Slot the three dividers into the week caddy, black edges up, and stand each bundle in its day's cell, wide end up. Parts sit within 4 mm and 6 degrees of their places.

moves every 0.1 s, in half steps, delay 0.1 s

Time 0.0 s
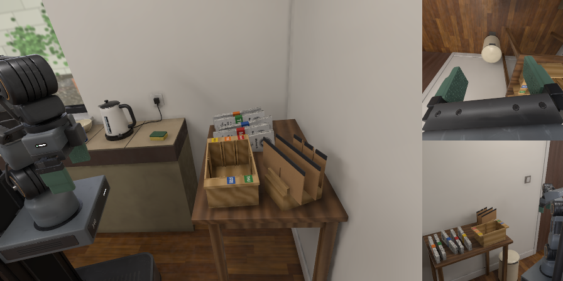C529 R417568347500600500484500599094e349524397

hold
R500496500
R500486500e500486500
R500470500e500468500
R500456500e500456500
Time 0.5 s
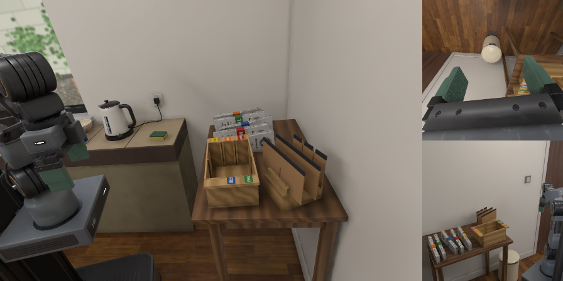C529 R417566347500600500484500599094e349523397

R500448500e500456500
R500448500e500458500
R500454500e500458500
R500458500e500458500
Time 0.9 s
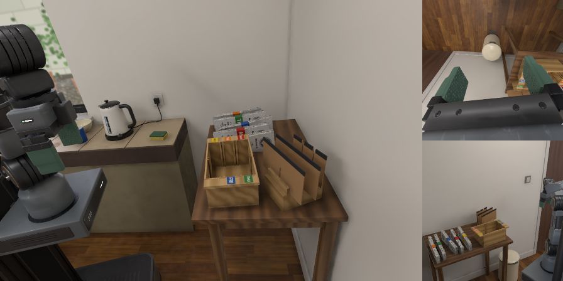C529 R417555347500600500484500599094e349514397

R500460500e500458500
R500460500e500458500
R500458500e500458500
R500458500e500458500
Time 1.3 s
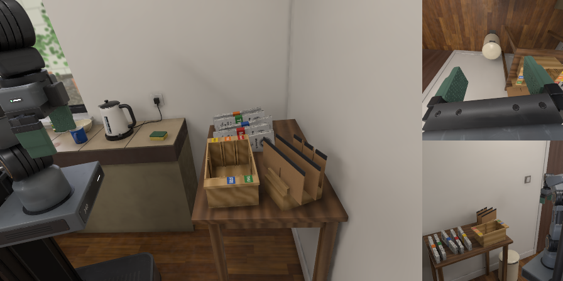C529 R417546347500600500484500599094e349506397

R500458500e500458500
R500460500e500458500
R500462500e500458500
R500474500e500460500
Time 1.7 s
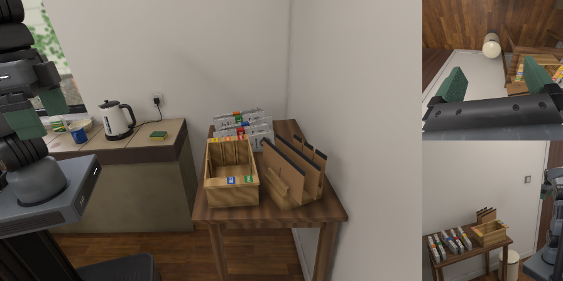C529 R417538347500600500484500599094e349497397

R500486500e500476500
hold
R500500500
hold
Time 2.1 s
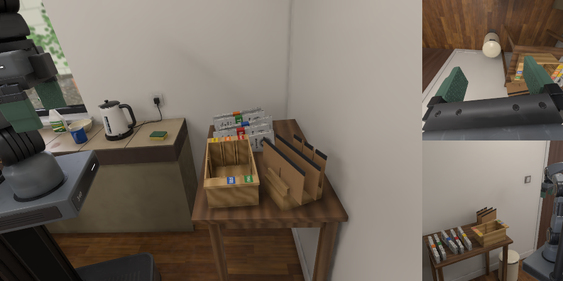C529 R417535347500600500484500599094e349491397

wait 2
B500500504
B501500513
B502500525
R502500502 B502500536
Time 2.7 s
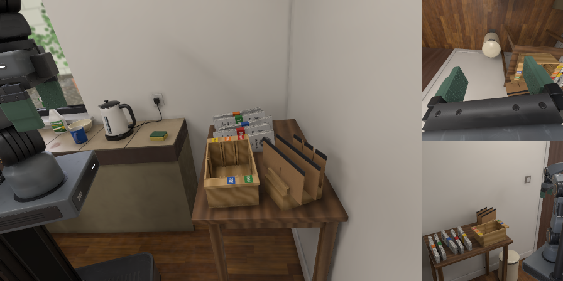C529 R418535348500600500483500598094e349492398

B503500545
B503500553
B504500561
B504500567
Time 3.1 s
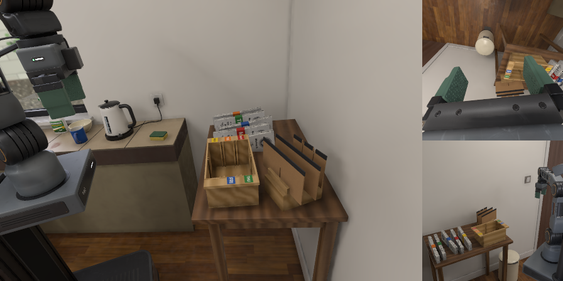C529 R425535360500600500471500596094e351492401

R500498502 B505500573
B506500578
B506500583
B506500585
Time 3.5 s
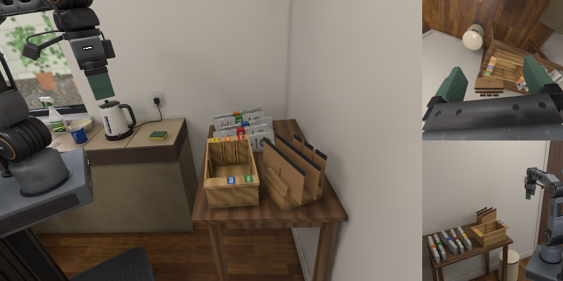C529 R433535381500600500452500588094e352492406

R500500500 B505500585
B505500584
B505500583
B506500580
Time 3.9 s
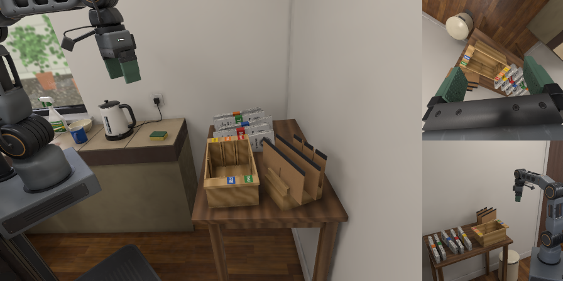C529 R436535408500600500432500573094e352492412

B506500575
B505500569
B504500562
B503500553
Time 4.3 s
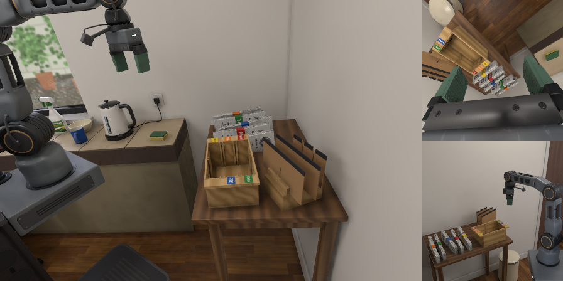C529 R434535432500600500418500557094e351492418

B503500544
R502500499 B503500535
R500500497 B502500525
B501500514
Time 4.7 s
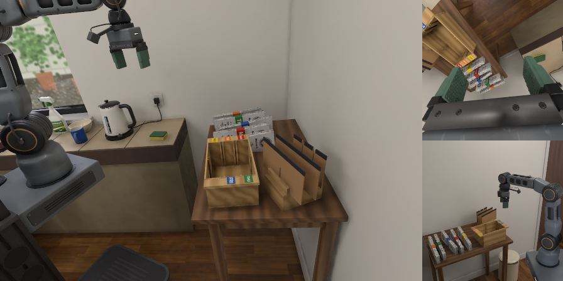C529 R430535446500600500411500545094e349492421

B501500503
B503500494
B507500485
B512500476
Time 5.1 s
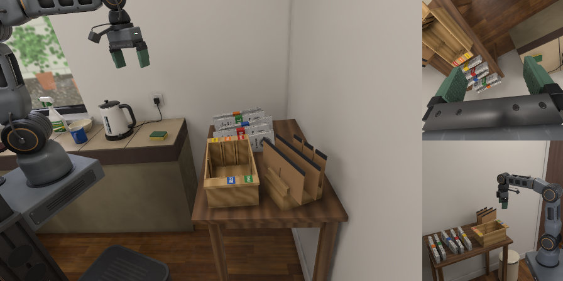C529 R430535448500600500410500543094e349492422

R502500499 B516500468
B520499460
R502500499 B523499452
B527499446
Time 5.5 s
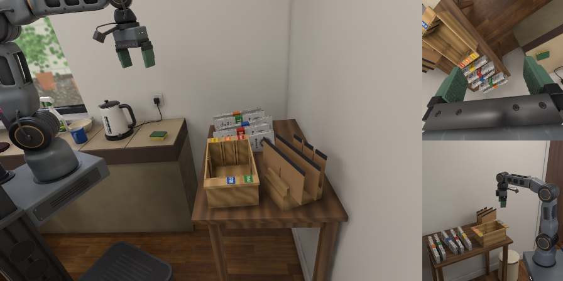C529 R436535445500600500414500551094e354492426

B530498441
B533498434
B536498429
R501500498 B538497426
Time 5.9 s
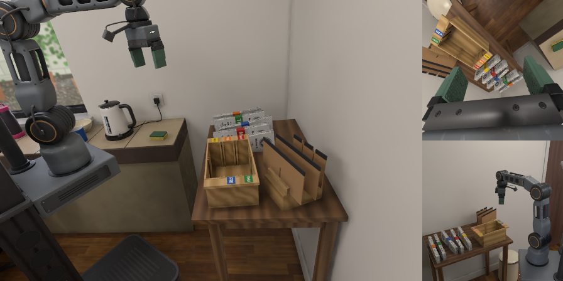C529 R448535437500600500424500565094e363492433

B540497420
B542497417
B543497416
B543496413
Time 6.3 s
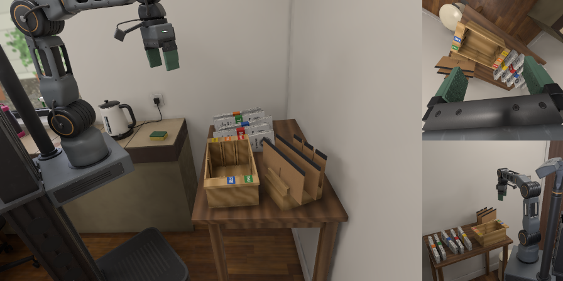C529 R461535425500600500441500581094e377492440

B543496413
B543496416
B542497419
B541497419
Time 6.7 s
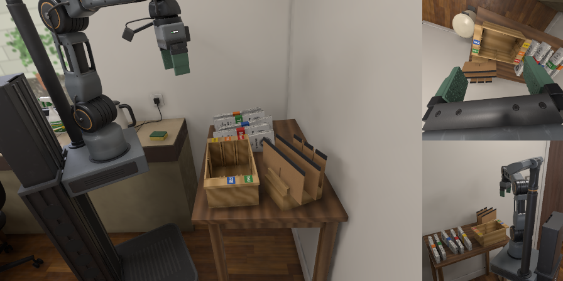C529 R471535408500600500463500593094e394492443

B539497422
B537497425
B535497431
B532497437
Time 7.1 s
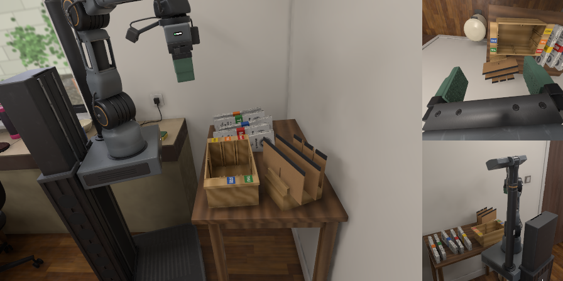C529 R477535391500600500485500599094e410492443

B529498443
B525498451
B522498458
B518498464
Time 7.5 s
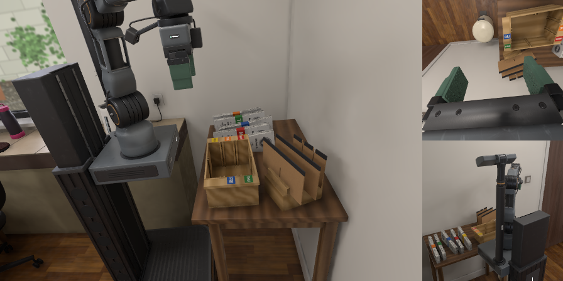C529 R479535377500600500502500600094e422492440

B514499473
R500500502 B509499481
B505499488
hold
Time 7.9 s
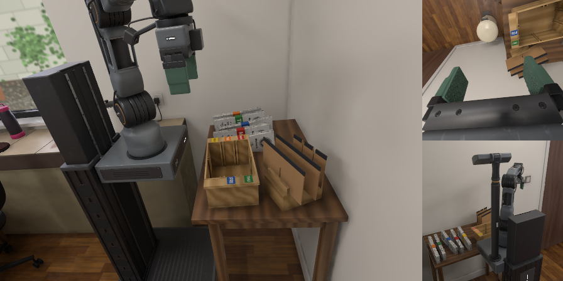C529 R479535371500600500511500599094e428492438

hold
hold
B500500500 E501507
E503529
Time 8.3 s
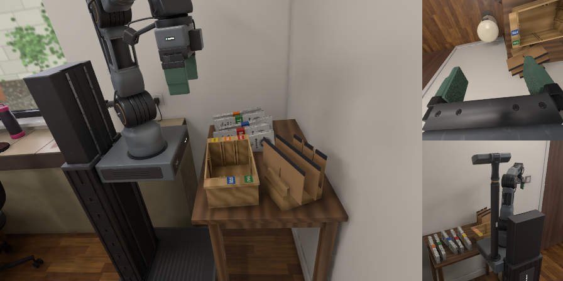C529 R479535370500600500511500599094e428492438

E506561
E508589
E510601
E509590
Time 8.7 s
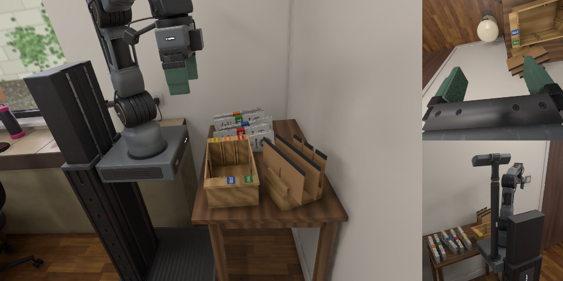C529 R479535370500600500511500599094e428492438

E506562
hold
hold
hold
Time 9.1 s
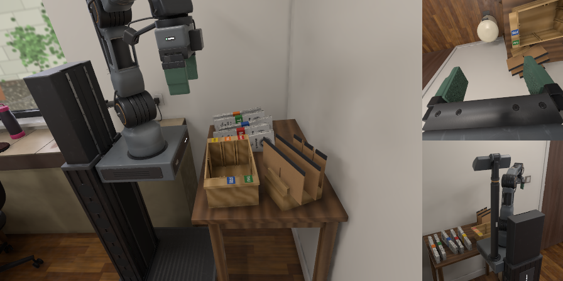C529 R479535370500600500511500599094e428492438

hold
hold
hold
R525518511500500500460
R552538524500502500460
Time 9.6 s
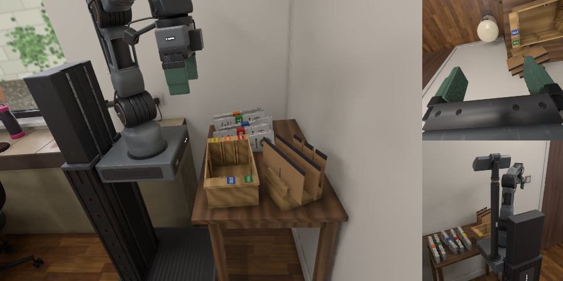C529 R480535370500600500511500599094e428492438

R579558537500510500460
R593566542500520500500
R598574547500534500460
R602574548500548500460
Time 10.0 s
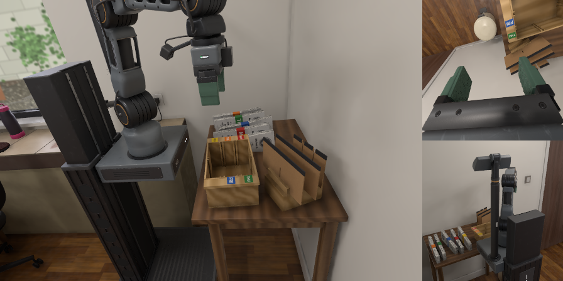C529 R496548378499600500521501598075e432492435

R602574548502554498460
R602574546502556498466
R602576546500556498500
R602576546500556498500
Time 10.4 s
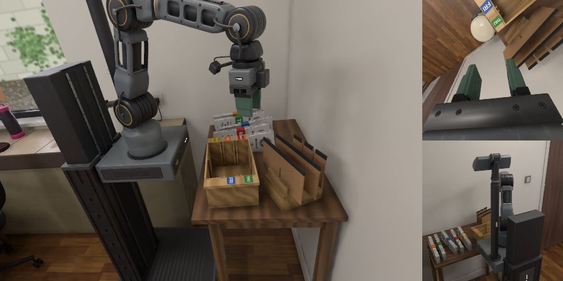C529 R517563388499600500556500583039e444495431

R602574546500556498500
R602574546500556498500
R604574548500556500500
R602574548502554500500
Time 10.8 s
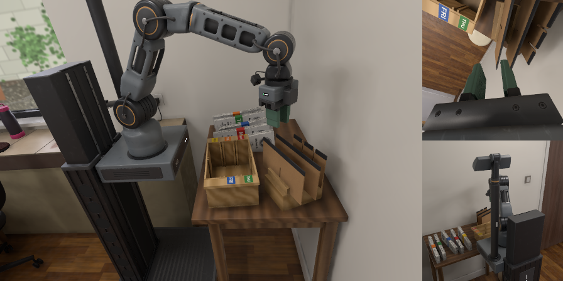C529 R538579398499600499584501555028e461503428

R602572546502542498500
R597570543500530498500
R582558538500516498500
R561544528
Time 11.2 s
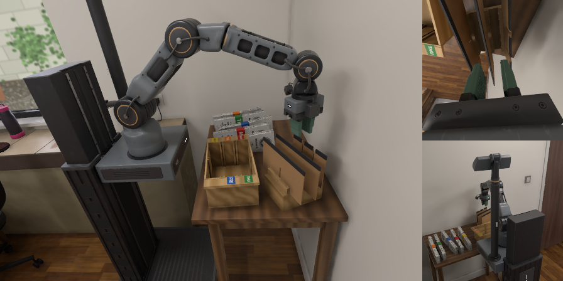C529 R558594407499600500595501530028e479517429

R531522514
R511508504
hold
hold
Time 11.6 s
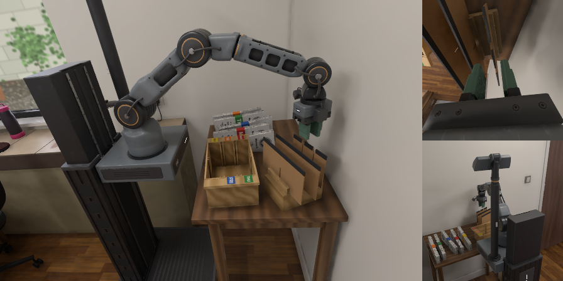C529 R564598410500600500596500529028e485524429

hold
hold
R502498498
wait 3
R498530500500500500490
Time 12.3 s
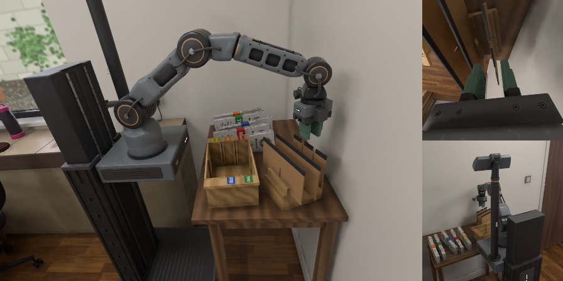C529 R564598410500600500596500529028e485524429

R496562501500500500472
R496576501
R496566501500500498500
R498538500
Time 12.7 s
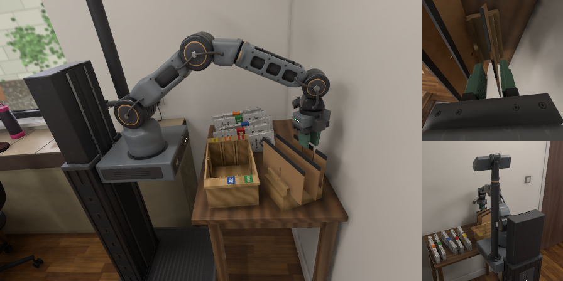C529 R564608410500600500596500529020e487527429

R498514500
hold
hold
R500468500
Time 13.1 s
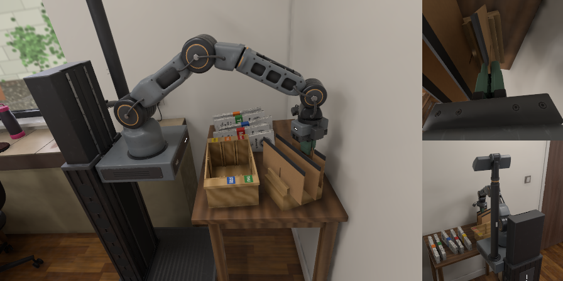C529 R563613410501600500596499529002e488528429

R498432500
R495394503
R489378506
R476372513500494500500
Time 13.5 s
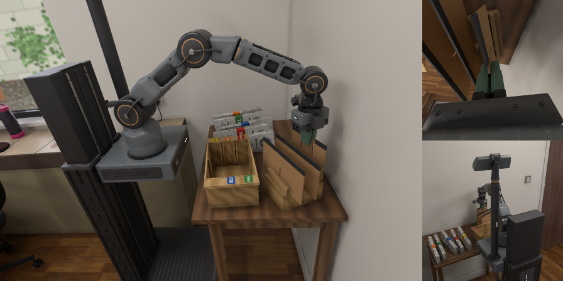C529 R563600410501600500596499529002e484523429

R459378521500484502500
R439390531503464504500
R422404539503446504500
R405430542503438504500
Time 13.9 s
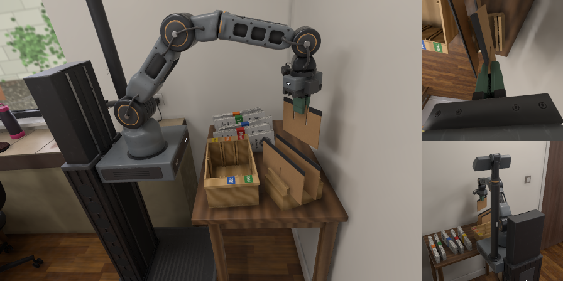C529 R555575414500600500591499541002e473511433

R391458545501436504500
R382492543501434504500
R379520537501432504500
R381548529503432505500
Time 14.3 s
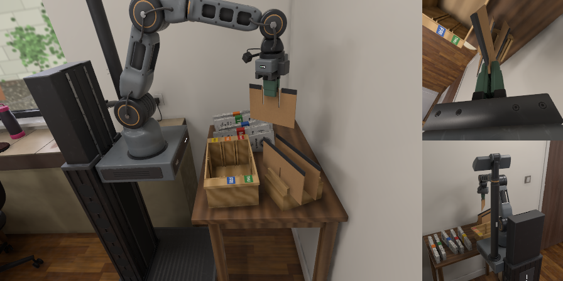C529 R534565423499600501564500577002e453497439

R388568521503434505500
R400584511501436504500
R411590504501442504500
R432580498501462504500
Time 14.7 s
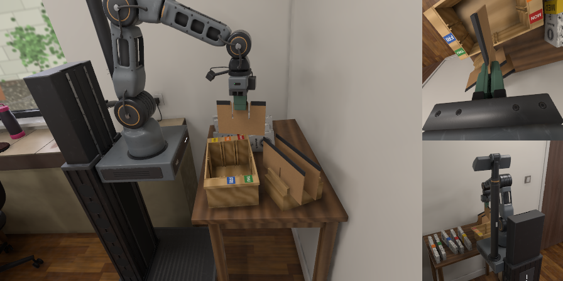C529 R511578428496600501522500598002e437493442

R454560495500480502500
R477534497
hold
hold
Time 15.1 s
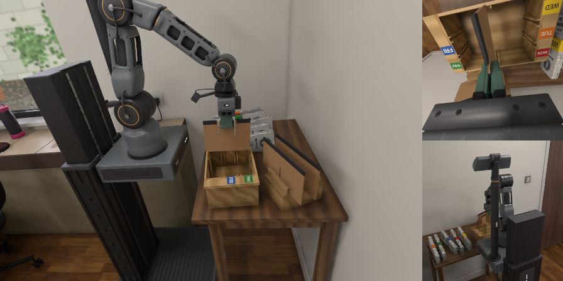C529 R500591428494600500503500600002e435492442

hold
R504514501
R507528503
R507530503
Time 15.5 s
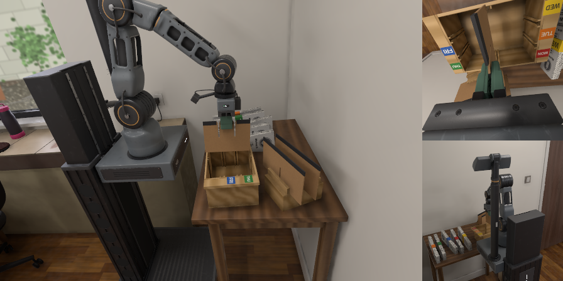C529 R500592428494600500503500600002e436492442

R504524501
R504518499
R506518499
R504516499
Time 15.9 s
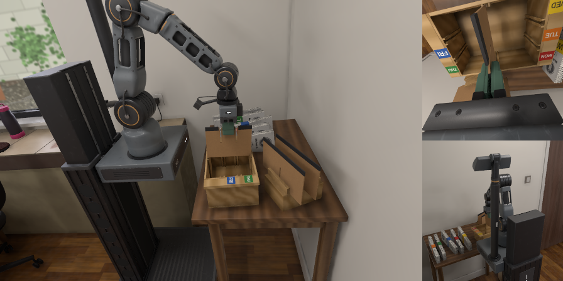C529 R501597428494600500503500600002e440493441

R502520500499500496500
R496530501500500492500
R492542500500500488500
R492556500500500490500
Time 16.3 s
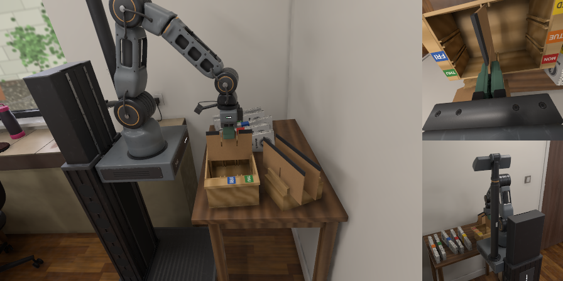C529 R501602428496600500503500600002e443494440

R496566499
R498576500
R500576500
R500566500
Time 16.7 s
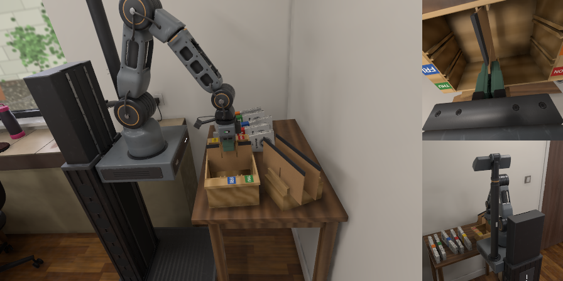C529 R500615428500600500503500600002e451497438

R500554500
R500538500
R500526500
hold
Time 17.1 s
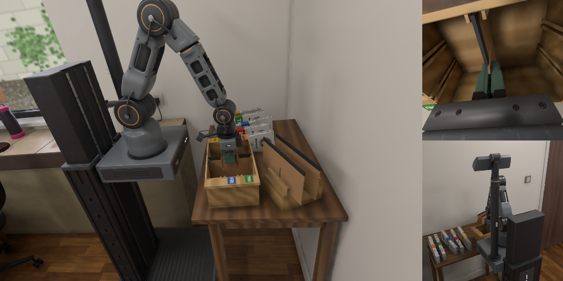C529 R500627428500600500503500600002e462502436

hold
R500502500
hold
R500500500
hold
hold
hold
R500500500500500500514
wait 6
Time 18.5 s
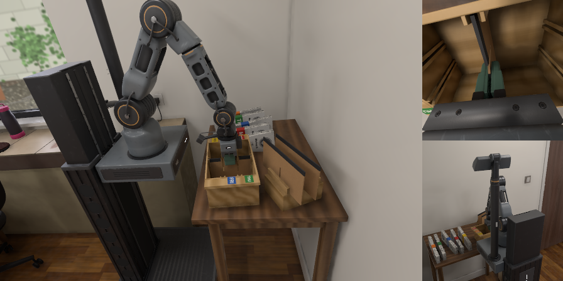C529 R500628428500600500503500600002e463503436

hold
hold
hold
R500470500
R500438500500498500512
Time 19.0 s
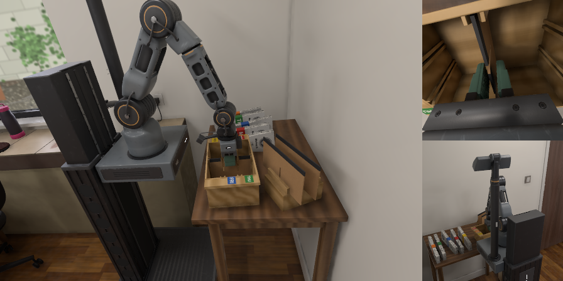C529 R500628428500600500503500600016e463503436

R502420500500484500500
R506424501500466500500
R516434501500450502500
R523444501500440502500
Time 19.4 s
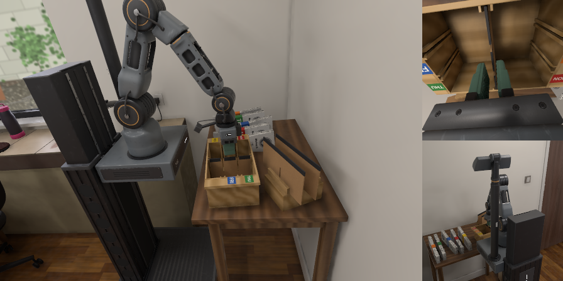C529 R501614428500600500492500600020e451496439

R531452502500436500500
R539458500500434500500
R546468496500434500500
R552478493500434500500
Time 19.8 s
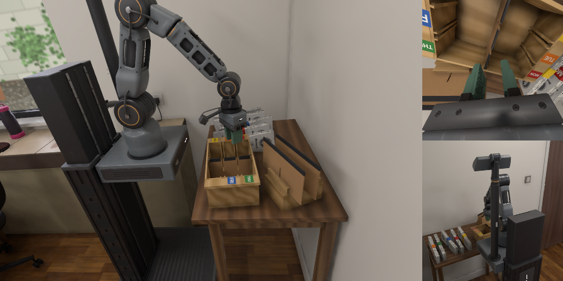C529 R507603428500600500449500586028e447495440

R555486489500434500500
R554488485500434500500
R553492479500436500500
R552494475500436500500
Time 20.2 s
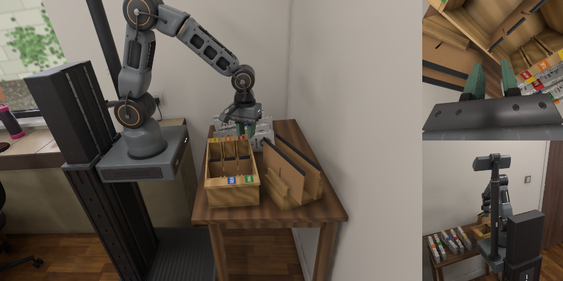C529 R518600426499600500415499553028e453497439

R551496471500434500500
R548496467502434500500
R545496462502434500500
R542494458500438500500
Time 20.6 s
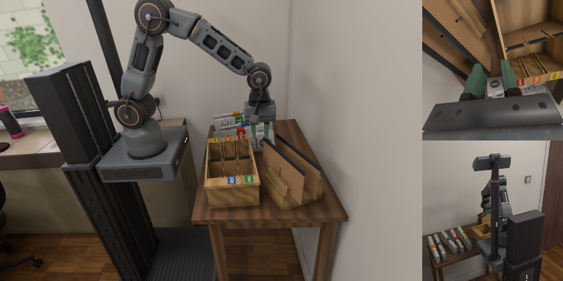C529 R528599420499600500400499509028e460501436

R540492457500452500500
R537492460500468498500
R521494473500484498500
R506498489
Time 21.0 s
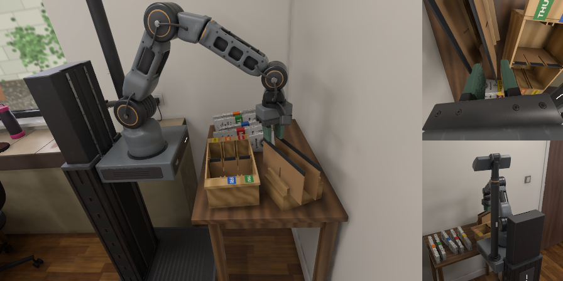C529 R537597412499600500404499474028e466506432

hold
R500500500
hold
hold
hold
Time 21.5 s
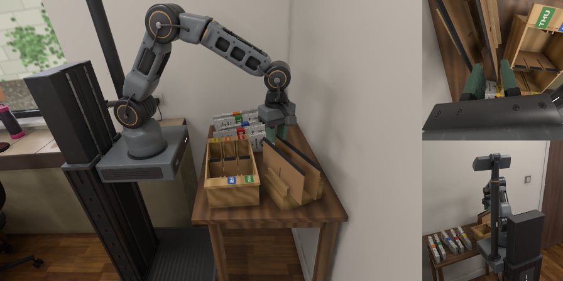C529 R538597410499600500404499471028e467506431

hold
R500500502
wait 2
R500502500
hold
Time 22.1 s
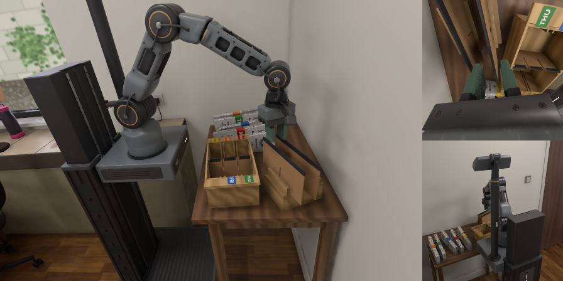C529 R538597410499600500404499472028e467506431

hold
R500532500500500500490
R500564498500500498472
R500580498
